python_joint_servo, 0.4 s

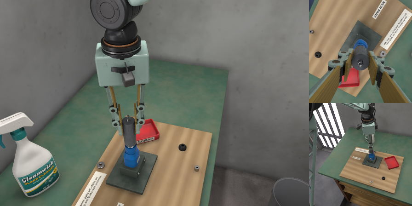R joints 1 32 99 0 49 -117, 795 -18 233, 0 0 -100, 90 43 0, 35. Torso joints 148. Camera 555 454 727, 25 -74 -62, -95 -32 0
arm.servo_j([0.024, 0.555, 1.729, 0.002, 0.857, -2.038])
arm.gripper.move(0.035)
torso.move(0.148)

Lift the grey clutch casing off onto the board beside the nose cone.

arm.servo_j([0.025, 0.553, 1.729, 0.003, 0.860, -2.716])
arm.gripper.move(0.025)
